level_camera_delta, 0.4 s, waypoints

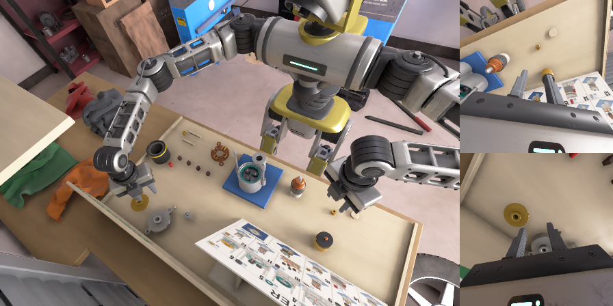R -343 661 297, 0 100 0, 91 0 42, 42. L 210 582 218, 0 100 0, 42 0 -91, 35. Base. Camera 1586, -9 83 54, 99 11 0

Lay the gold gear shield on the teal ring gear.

R444523502500504501500 L500500500 B500500500
